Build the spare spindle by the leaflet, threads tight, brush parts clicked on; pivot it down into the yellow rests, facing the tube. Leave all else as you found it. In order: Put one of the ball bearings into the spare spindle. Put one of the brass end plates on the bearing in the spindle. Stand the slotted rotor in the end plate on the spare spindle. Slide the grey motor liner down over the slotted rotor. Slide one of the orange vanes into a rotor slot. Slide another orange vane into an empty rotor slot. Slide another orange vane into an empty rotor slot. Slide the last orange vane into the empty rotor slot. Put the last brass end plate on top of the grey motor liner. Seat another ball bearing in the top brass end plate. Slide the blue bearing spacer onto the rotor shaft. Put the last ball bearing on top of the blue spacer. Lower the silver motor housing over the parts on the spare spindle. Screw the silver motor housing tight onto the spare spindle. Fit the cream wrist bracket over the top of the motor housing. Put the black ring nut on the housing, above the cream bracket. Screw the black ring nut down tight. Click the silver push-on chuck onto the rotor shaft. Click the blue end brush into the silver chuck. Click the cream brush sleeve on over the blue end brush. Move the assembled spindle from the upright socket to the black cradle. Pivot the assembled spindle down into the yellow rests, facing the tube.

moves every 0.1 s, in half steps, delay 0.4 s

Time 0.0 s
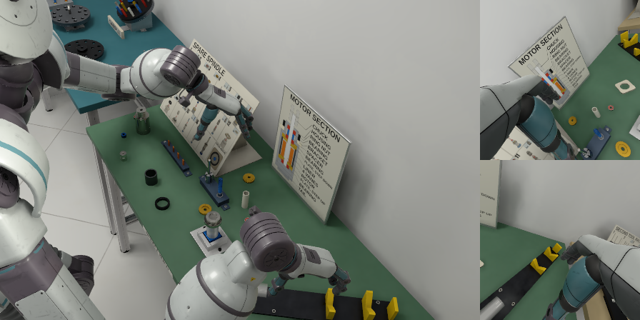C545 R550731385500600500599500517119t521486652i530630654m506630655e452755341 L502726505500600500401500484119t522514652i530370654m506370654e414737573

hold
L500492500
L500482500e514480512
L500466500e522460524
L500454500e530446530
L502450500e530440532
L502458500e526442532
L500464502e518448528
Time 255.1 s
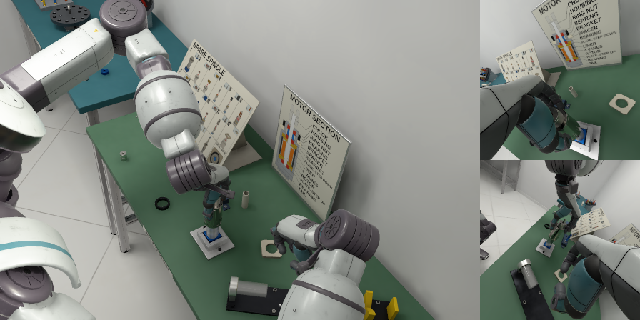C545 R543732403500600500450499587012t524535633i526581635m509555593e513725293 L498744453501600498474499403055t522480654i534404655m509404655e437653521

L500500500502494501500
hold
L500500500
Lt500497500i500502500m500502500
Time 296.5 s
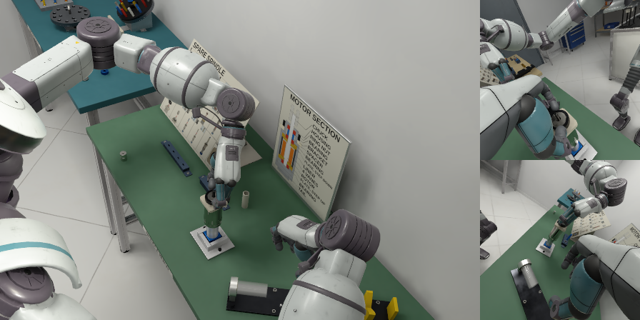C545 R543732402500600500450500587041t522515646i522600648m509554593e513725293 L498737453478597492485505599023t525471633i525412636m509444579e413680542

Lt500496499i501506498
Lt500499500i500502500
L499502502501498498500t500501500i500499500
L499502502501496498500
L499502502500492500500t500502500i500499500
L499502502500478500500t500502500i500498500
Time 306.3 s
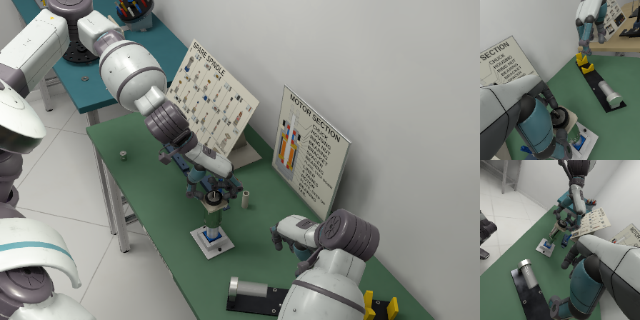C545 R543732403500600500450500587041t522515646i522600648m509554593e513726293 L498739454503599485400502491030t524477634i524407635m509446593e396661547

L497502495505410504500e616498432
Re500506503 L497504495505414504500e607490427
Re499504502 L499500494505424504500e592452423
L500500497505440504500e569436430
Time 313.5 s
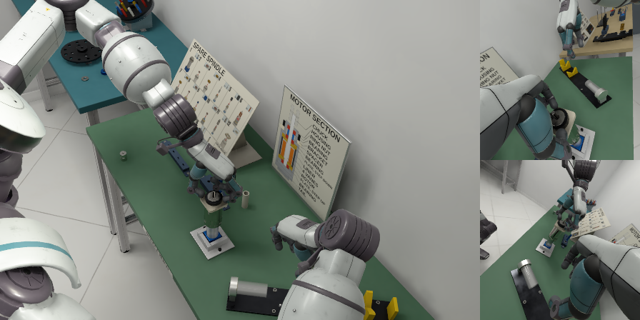C545 R543732402500600500450500587041t522515646i522600648m509554593e513726294 L497739453499599485402502518029t524476634i524407636m508446592e395652546

L498502496504410501500
L498500496504408501500e616496438
L498502496505410504500
L499502494505416504500e606500432
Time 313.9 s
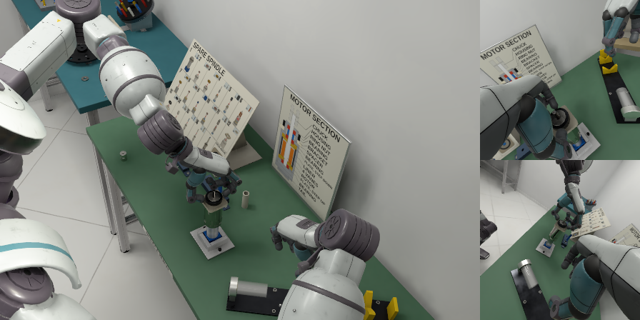C545 R543732402500600500450500587041t522515646i522600648m509554593e513726294 L497739453508599486408502460029t524476634i524407636m508446593e402662545

Re500502500 L498504493505424504500e590474429
L498500496505440504500e568448434
Re500494497 L500498497503456505500e545446446
L498500499502466504500e533454457
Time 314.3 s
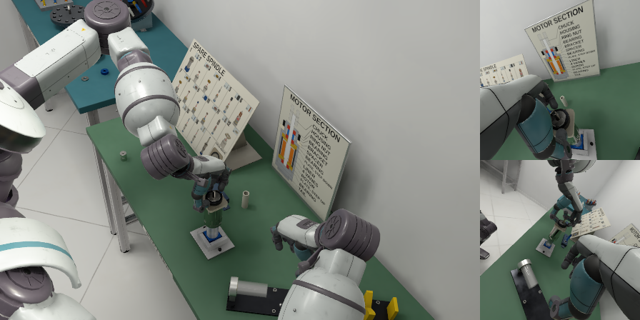C545 R543732402500600500450500587041t522515646i522600648m509554593e513726294 L497739453514599494452501412029t524476634i524407636m508446593e423662534

L500496500503470503500e526452462
L498502499502480504500
Le507484488
hold
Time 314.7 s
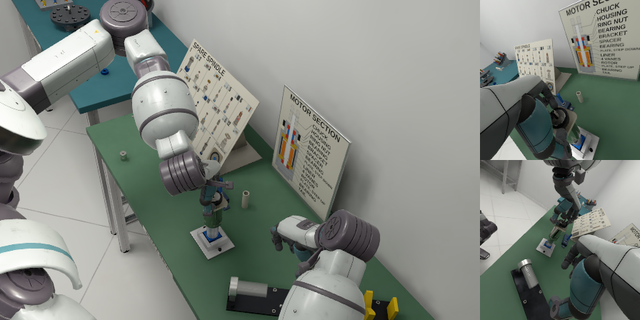C545 R543732402500600500450500587041t522515646i522600648m509554593e514726294 L497739453515599501491502400029t524476634i524407636m508446593e437655522

hold
L498500499500502500500t500499499i500502499e500492497
L500500500500504500500t501496499i501505499e498478493
L500500500500504500500e498472490
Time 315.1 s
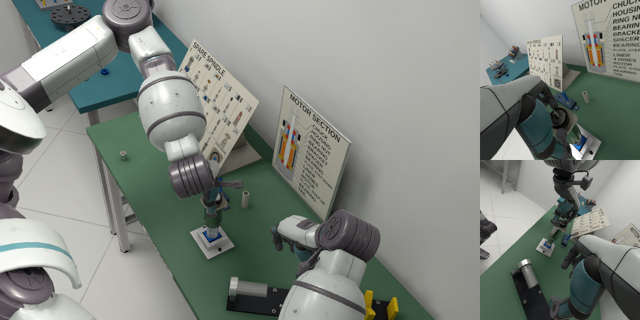C545 R543732402500600500450500587041t522515646i522600648m509554593e513726293 L497739453514599503503503400029t524476634i524407636m508446593e440649517

L500500500500504500500i500505500e498472490
L500502500500504500500t500501500i500501500
L500500500500504500500t500498499i500503499m500500498
L500502500500504500500t500495499i501505498m500501496
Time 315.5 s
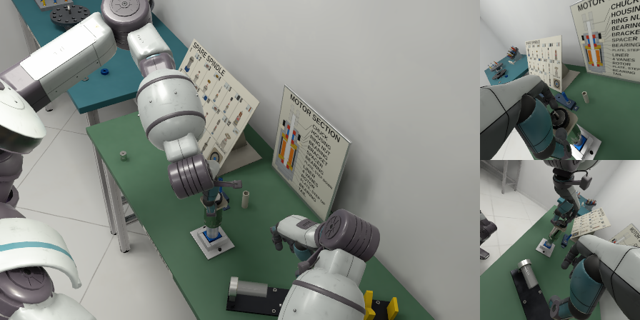C545 R543732402500600500450500587041t522515646i522600648m509554593e513726293 L497739453514599503501503400026t524474633i525410635m508446593e440647516

L500500500500506500500t500492499i501507498
L500500500500520500500m500500496
L500500500500540500500t500493499i501508498m501500496
L500500503498562499500m501500496
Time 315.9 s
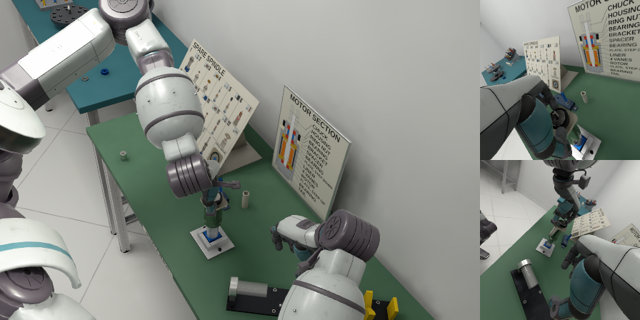C545 R543732402500600500450500587041t522515646i522600648m509554593e513726293 L497739453514599503498503400024t524473633i525411635m508446592e440643515

L501500506498580499500m500500496
L501500506498590499500m500500496
L502500504498592499500e399508572
L503500503497590497500t501493498m500500496e394508568
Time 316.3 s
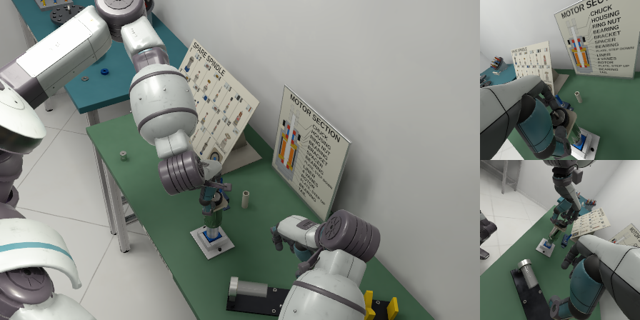C545 R543732402500600500450499587041t522515646i522600648m509554593e513726293 L497739453514599500477503403022t524472633i525412635m509446587e437642518

L502500501497590497500
L502500501497590497500e404510550
L503500503497586497500m500498498e419494535
L503500503496576499500
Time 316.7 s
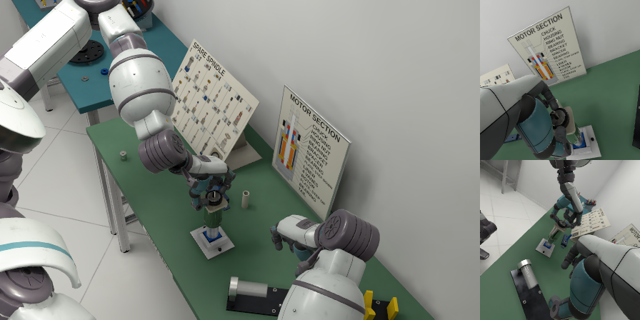C545 R543732403500600500450499587041t522515646i522600648m509554593e513726293 L497739453510599492423502436022t524472633i525412635m509446582e419643531

L503500500496564499500e469476503
L503500500496558499500
L503498500496550499500
L504498501497542497500e503480490
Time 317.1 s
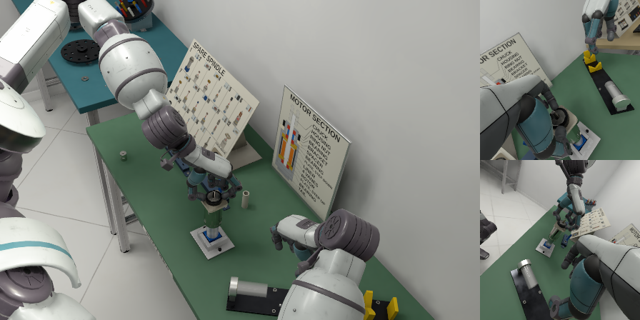C545 R543732403500600500450500587041t522515646i522600648m509554593e513726293 L498740453502599488400502495023t524472633i525412635m509445579e401643540

L506500499498538499500e501520508
L503500500500538500500e497564526
L503500500500540500500e495592535
L503500500498546499500
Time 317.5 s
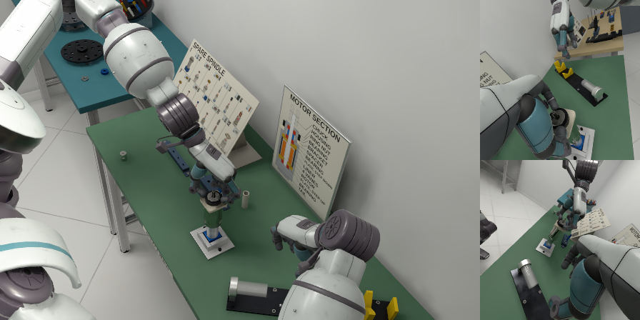C545 R543732402500600500450500587041t522515646i522600648m509554593e513726293 L498740453497599487406502535023t524472633i525412635m509444578e398636539

L503500500498552499500
L501500498497556500500e521578509
L503500497499562502500
L503502497500568500500
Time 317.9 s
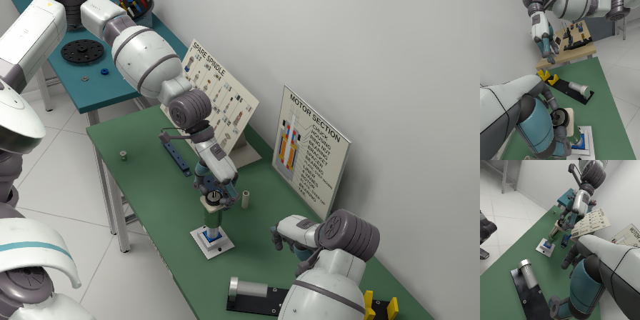C545 R543732402500600500450500587041t522515646i522600648m509554593e513726293 L498739453493599488420502560023t525472633i525412635m509444578e398646543

L501502498500560500500
L501502498500544503500
L501502498500534503500
L500502497502532501500
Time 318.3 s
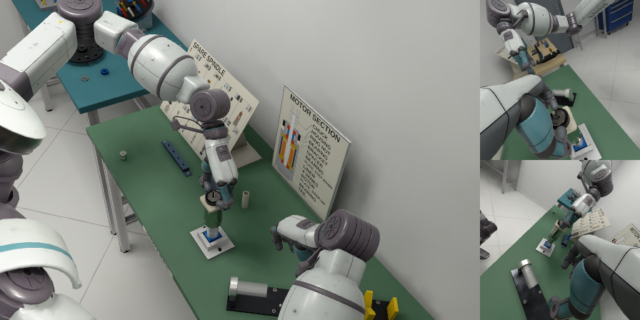C545 R543732402500600500450500587041t522515646i522600648m509554593e513726294 L498739453489599491453503588023t525472633i525412635m509444578e402663545

L500502500502522501500
L500502500
hold
hold
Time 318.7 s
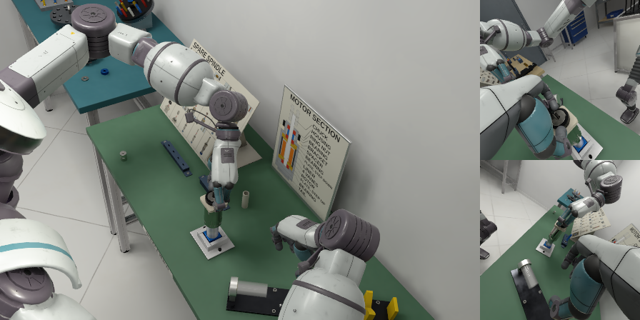C545 R543732402500600500450500587041t522515646i522600648m509554593e513726294 L498739453487599494484503599023t525472633i525412635m509444578e411671542

L500500500t500496499i501505499
L500500500500498500500t500499500i500501500
L500500500500496500500t500501500i500499500
L500500500500494500500
L499500502500480500500t500501500i500499500e480488509
L499500502500460500500t500502500i500499500
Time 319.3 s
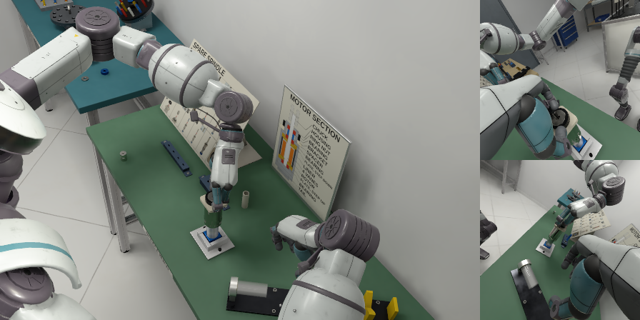C545 R543732402500600500450500587041t522515646i522600648m509554593e513726294 L498739453486599496490503599023t525472633i525412635m509444578e414673541

L497498503500438500500t500504500i499497500e442464522
L497500503500424500500i499497500
L497496503501426498500e446438512
L497498500500436497500i500499500m500501505e459428502
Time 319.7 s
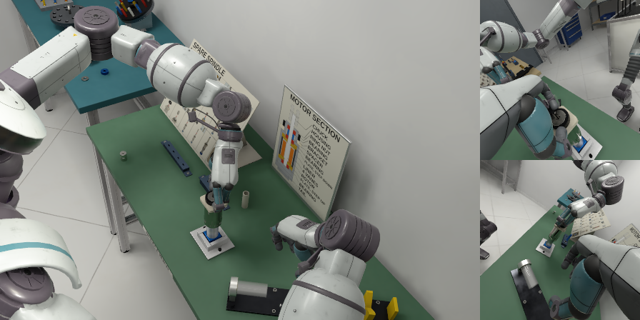C545 R543732402500600500450500587041t522515646i522600648m509554593e513726293 L498739453486599495483503598025t525473633i525411635m509444578e411672542

L499498502498442499500t500499500m500500507
L497498500498448499500m500500507
L496500499501452498500m500500507e488444490
L496500499501454498500t499500500m500501506e491486498
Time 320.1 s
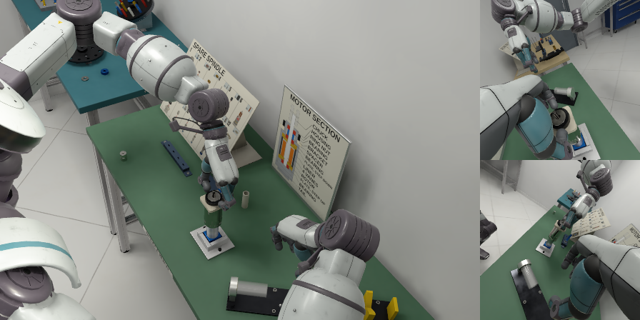C545 R543732402500600500450500587041t522515646i522600648m509554593e513726293 L498739453490599490438501578031t525477633i524408635m509444578e400662545

L497500500500454500500m500501506e488526511
L497502500502448501500e493560518
L497502500503440500500e500582518
L499500502503432500500
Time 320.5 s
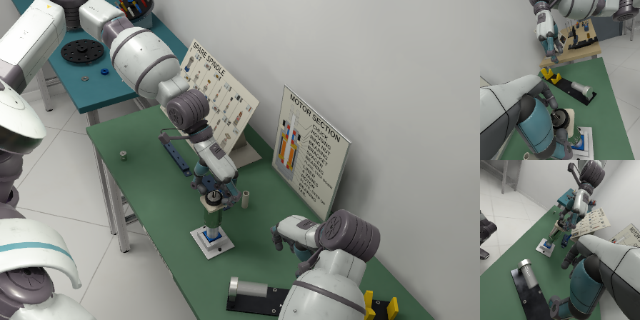C545 R543732402500600500450499587041t522515646i522600648m509554593e513726293 L498739453495599486412502548030t525476633i524407635m509445587e396648544

L499500502501422498500
L500500497503416500500e568510478
L498500496504412501500
L498500496504410501500e610496448
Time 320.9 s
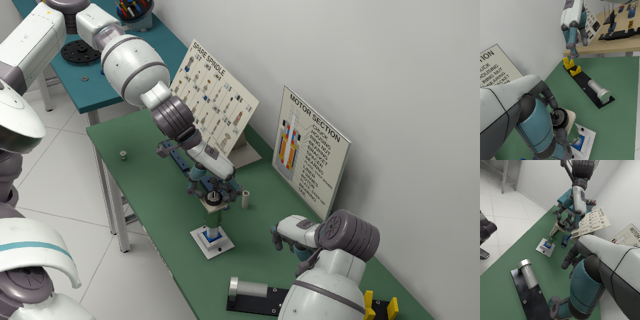C545 R543732402500600500450500587041t522515646i522600648m509554593e513726293 L497739453500599485401501511029t524476633i524407635m509446592e395658547

L498500496504408501500e617496441
L498502496505408504500e619500432
L498504496505414504500e607492430
L501498496505424504500e588452425
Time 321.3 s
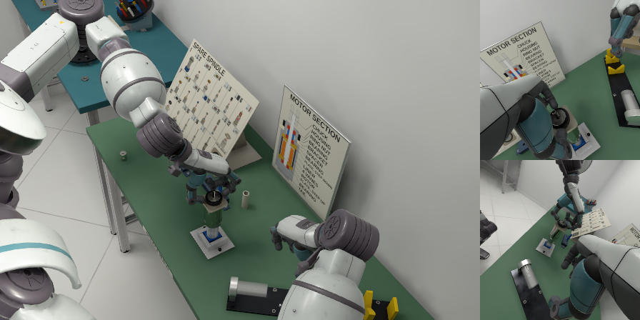C545 R543732402500600500450500586041t522515646i522600648m509554593e513726294 L497739453510599488416501446029t524477633i524407635m509446592e412663541

L499498494505442504500e567434431
L498500496505458504500e547440443
L498500499503466503500e534450453
L500498500503468503500e526454462
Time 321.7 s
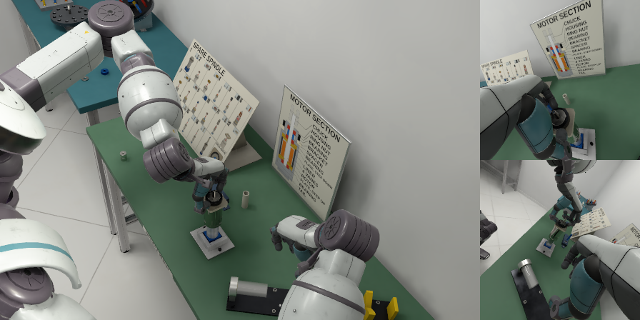C545 R543732402500600500450500586041t522515646i522600648m509554593e513726294 L497739453515599494459501409029t524477633i524407635m509446592e428663531

L500500500500480503500
Le506490489
hold
L500498500502500501500
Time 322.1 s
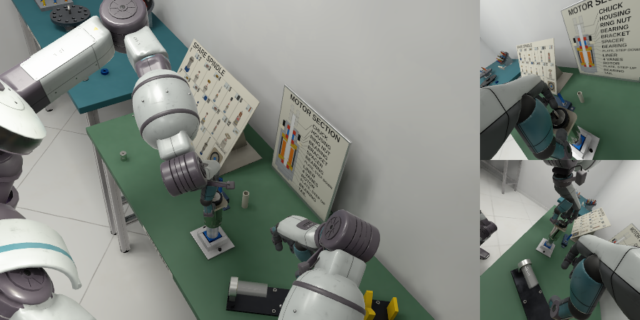C545 R543732402500600500450500587041t522515646i522600648m509554593e513726294 L497739453515599501494502400029t524477633i524407635m509446592e438651520

hold
Lt500499500i500502500
L500502500500502500500t500495500i500505500
hold
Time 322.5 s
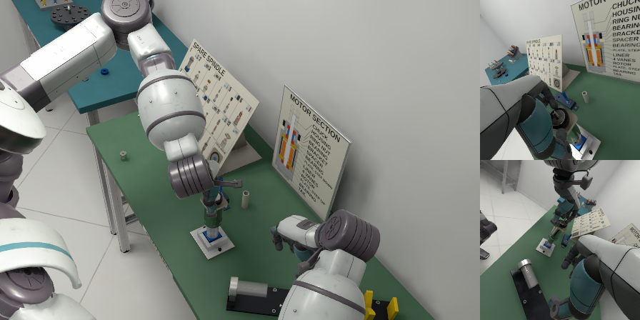C545 R543732402500600500450500587041t522515646i522600648m509554593e513726293 L497739453514599503503502400029t524477633i524407635m509446592e440647516

L499502502500504500500i500501500
L500502500t500500499i500501499
L500502500500504500500t501497499i501504499m500500498
L500502500500504500500t500494498i501507498m500501496
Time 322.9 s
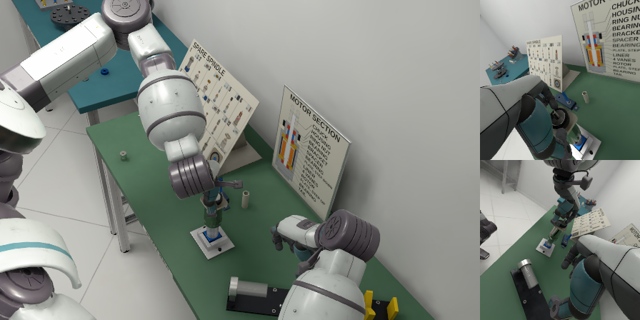C545 R543732402500600500450500587041t522515646i522600648m509554593e513726293 L497739453514599503502503400027t524475633i525409635m509446592e440647516

L500500500500504500500t500493498i501508498
L500500500500506500500t500493498i501508498m500500496
L500500500500520500500m500500496
L502500501498538499500m500500496e470488524
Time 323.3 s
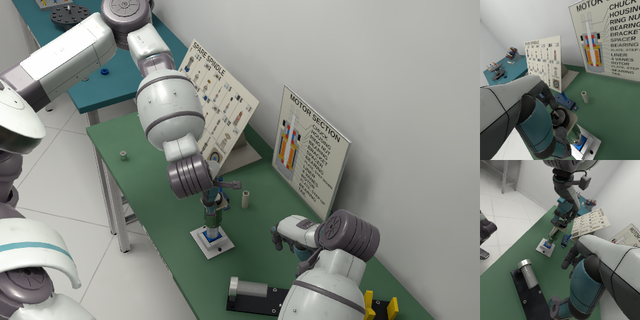C545 R543732402500600500450500587041t522515646i522600648m509554593e513726293 L497739453514599503500503400025t524473633i525410635m509446592e440647516

L500500503498560499500m500500496
L500500503498578499500e428486555
L501500506498588499500m500500496
L502500504498592499500e399498569
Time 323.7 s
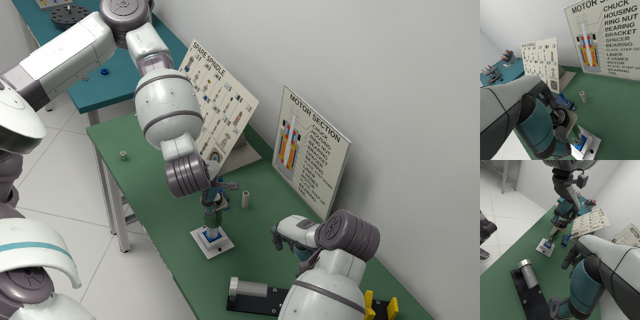C545 R543732402500600500450499587041t522515646i522600648m509554593e513726293 L497739453514599501488503401023t524472633i525411635m509446586e437646519

L502500504497592497500
L503500503497590497500i501508498m500499498e395512561
L503500503497588497500e404504547
L503500500496586499500
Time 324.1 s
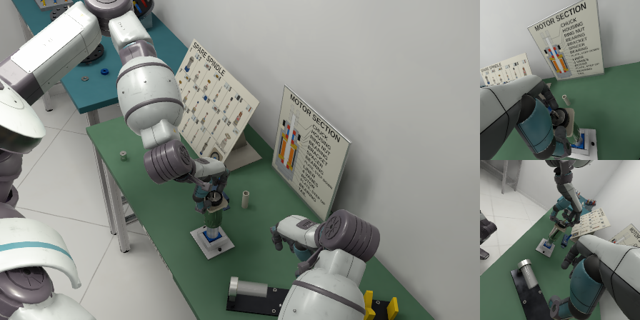C545 R543732402500600501450499587041t522515646i522600648m509554593e513726293 L497739453512599495443503418023t524472633i525411635m509446582e425644528

L503500500496580499500e443486518
L503500500496572499500
L503500500496564499500e494440479
L504498498496552499500
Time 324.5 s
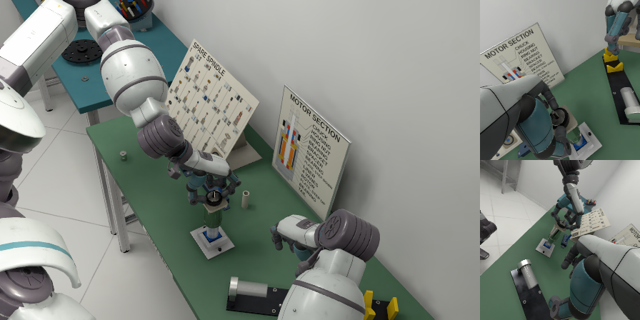C545 R543732403500600500450499587041t522515646i522600648m509554593e513726293 L498740453506599489404502471023t524472633i525411635m509445579e405644539

L506498499498540499500e507472485
L504500501498536499500e498526512
L503500503500536500500e492570532
L502500501500538500500
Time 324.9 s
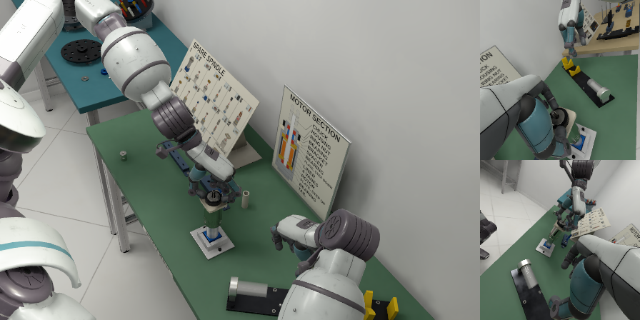C545 R543732403500600500450500587041t522515646i522600648m509554593e513726293 L497740453498599487403502525023t524472633i525411635m509445579e398637539

L502500501500546500500
L504500498500554500500
L503500497497558500500
L501500498497564500500
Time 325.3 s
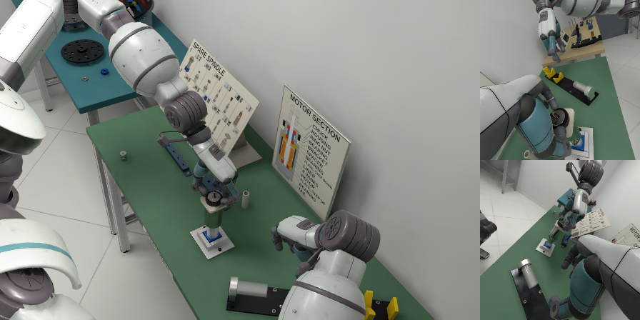C545 R543732402500600500450500587041t522515646i522600648m509554593e513726293 L498740453495599487414502551023t524472633i525411635m509445579e398640540

L501502498500568500500
L503502497502558501500
L500502497500542503500
L500502497500534503500
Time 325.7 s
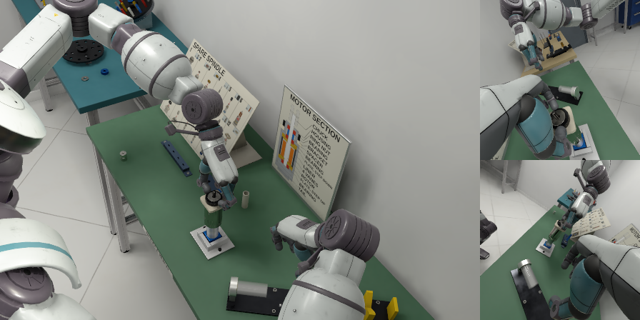C545 R543732402500600500450500587041t522515646i522600648m509554593e513726293 L498739453490599490444503583023t525472633i525412635m509445579e402663545

L498504499502530501500
L500504500502520501500
hold
L500504500502502501500
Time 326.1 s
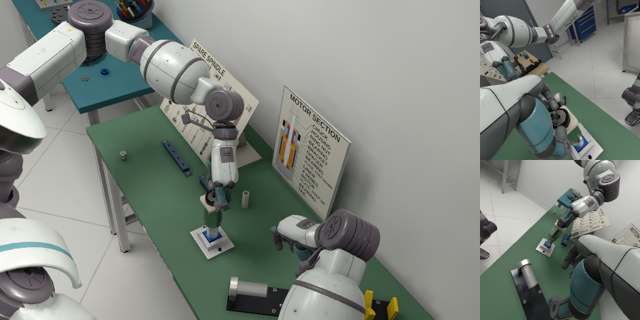C545 R543732402500600500450500587041t522515646i522600648m509554593e513726294 L498739453488599494476503597023t525472633i525412635m509445579e409670543

hold
Lt500495499i501506498m500499499
Lt500498500i500502500m500499500
L499502502503498500500t500501500i500499500m500501500
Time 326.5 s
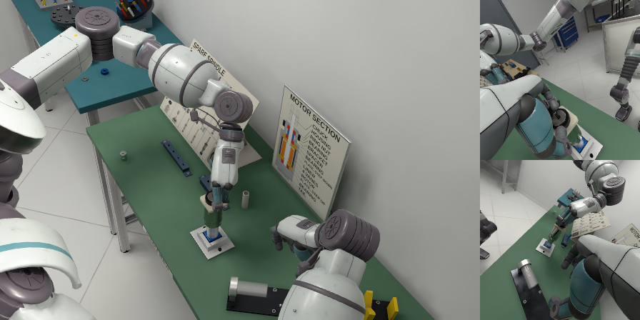C545 R543732402500600500450500587041t522515646i522600648m509554593e513726294 L498739453486599495490504599023t525472633i525412635m509445579e413672541

L499502502503496500500m500501501e497488500
L499502502502494501500t500501500i500499500
L499502502500480500500t500502500i500499500
L499502502500462500500t500503500i499497500
L497500503500440500500t500504501i499496500e447466521
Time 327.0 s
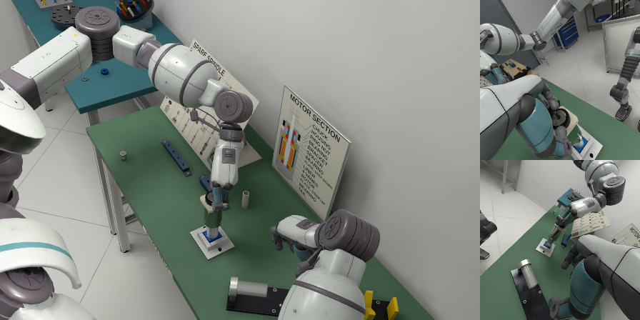C545 R543732402500600500450500587041t522515646i522600648m509554593e513726293 L498739453487599496490503599024t525473633i525411635m509445579e413672541

L496498505500424500500i500498500
L496496505500426500500t500501500m500501505
L496498502501436498500i500500501m500500507e459428502
L500498500501442498500m500501509
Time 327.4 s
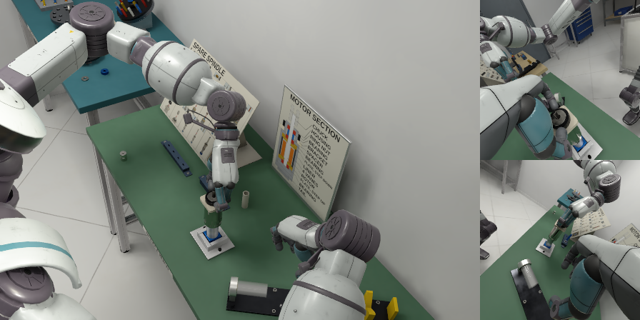C545 R543732402500600500450499587041t522515646i522600648m509554593e513725293 L498740453487599493470503595027t525475633i525409635m509445579e409670543

L500498500500446497500m500500508
L497498500500452497500m500500506e489436485
L494498501500456500500e487470497
L496498499500456500500e488514508
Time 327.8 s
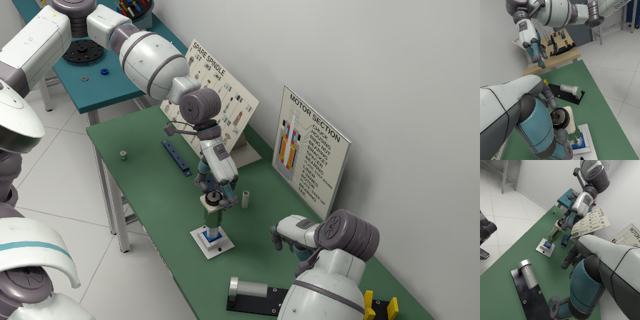C545 R543732402500600500450500587041t522515646i522600648m509554593e513726293 L498740453492599488423501564030t525477633i525407635m509446586e398653545

L497500500502450501500e490554518
L497502500503442500500m500500501e494578523
L499500502503434500500e508570515
L499500502501426498500
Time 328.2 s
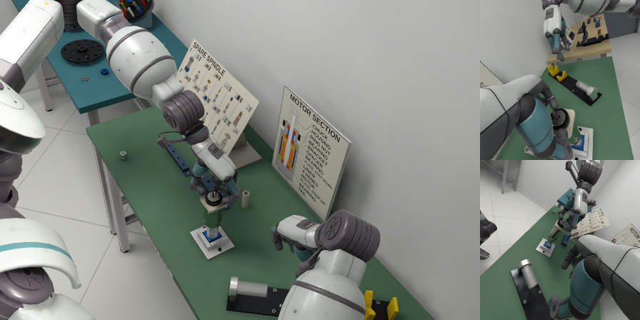C545 R543732402500600500450499587041t522515646i522600648m509554593e513725293 L498739453496599486408502538030t525477633i524407636m509446592e396646543

L498498499503420500500e562516479
L498500496504414501500e586494465
Re500500500 L499500494504410501500
L498502496504408501500
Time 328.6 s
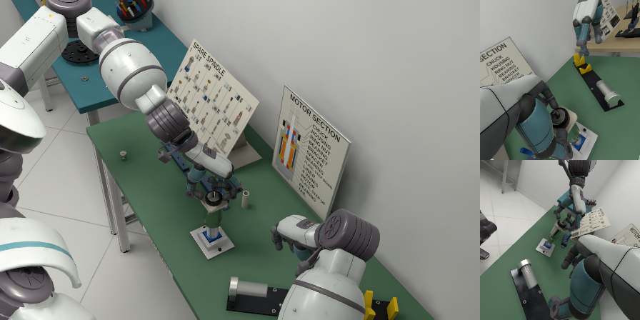C545 R543732403500600500450500587041t522515646i522600648m509554593e513726293 L497739454502599485400501495030t525477633i524407636m509446593e395659547

L500496497504408501500
L495506496505414504500t499500500e609518434
Re502500501 L499500494505420504500e596484429
L499500494505436504500e575454432
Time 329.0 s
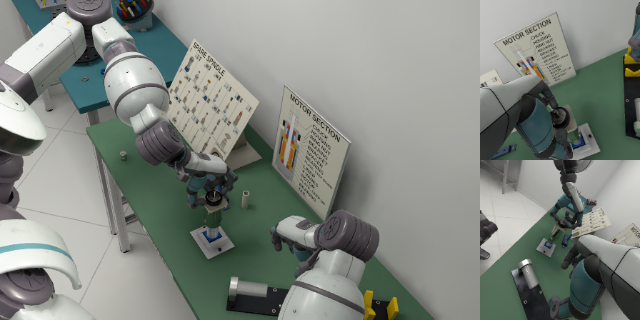C545 R543732402500600500450500586041t522515646i522600648m509554593e514727294 L497739453511599489423502436030t525477633i524408636m509446593e410660541

L499498494505454504500e552444444
L498498499505464504500e538446451
L498498499502468504500e531450453
L500500500500476503500e520468470
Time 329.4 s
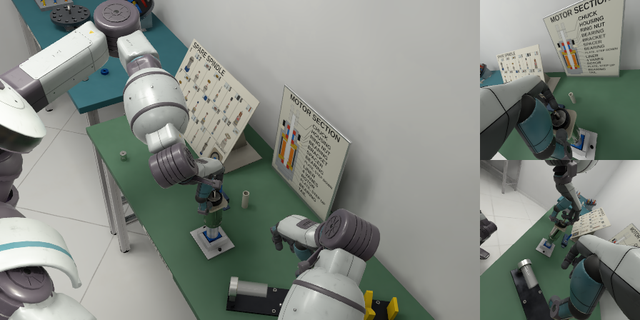C545 R543732403500600500450500586041t522515646i522600648m509554593e513725294 L497739453516599497474501403029t524477633i524408636m509446593e430661529

hold
hold
hold
Lt500499500i500500499
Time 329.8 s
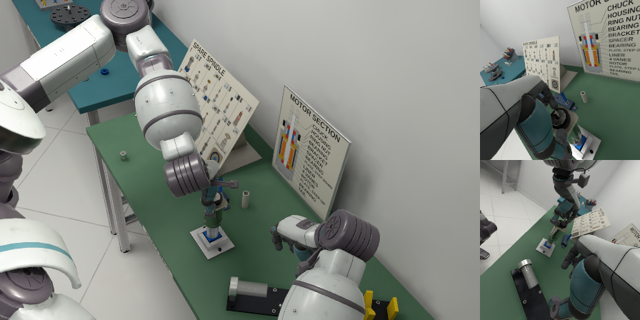C545 R543732402500600500450500586041t522515646i522600648m509554593e513726293 L497739453515599502500502400029t524477633i524408636m509446593e439650519

Lt500496500i500503500
L501502498500502500500t500495500i500505500
L500504500500504500500
L500504500500504500500t500496500i501505500
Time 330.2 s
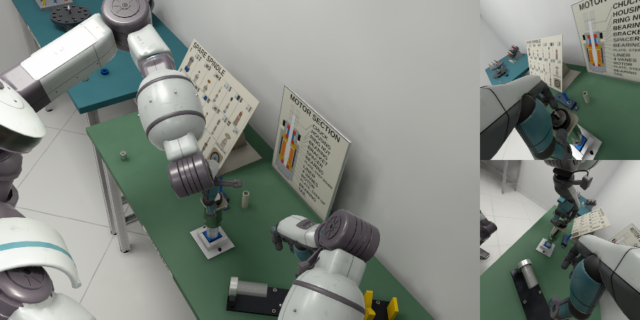C545 R543732402500600500450500587041t522515646i522600648m509554593e513725293 L497739453514599503503502400029t524477633i525408635m509446593e440648517

L500502500500504500500t500499500i500502499m500500499
L500502500500504500500t501496499i501505498m500500496
L500502500500504500500t501493498i501507497
L500502500500508500500m500500496
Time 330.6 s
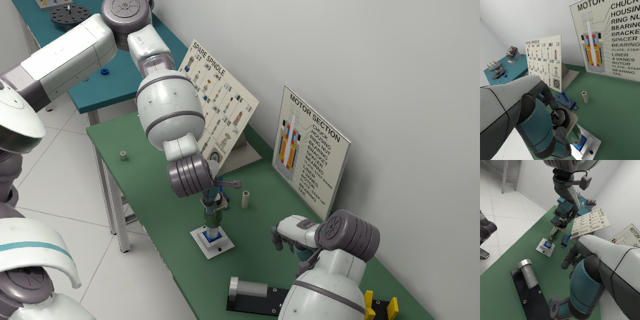C545 R543732402500600500450500587041t522515646i522600648m509554593e513725293 L497739453514599502501502400024t524473633i525411636m509446593e440648517

L499500502500522500500t500492498i501508498m500500496
L500500503500538500500m500500496e472482518
L500500503500562500500m500500496
L502500504498582499500m500500496e424488557
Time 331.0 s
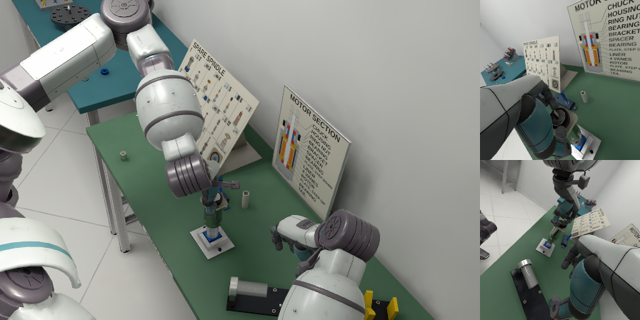C545 R543732402500600500450500587041t522515646i522600648m509554593e513725293 L497740453514599502497502400022t525472633i525412635m509446589e439648518

L501500506498590499500
L502500504497590497500m500500496e399502569
L503502503497590497500e394504565
L502500501497592497500
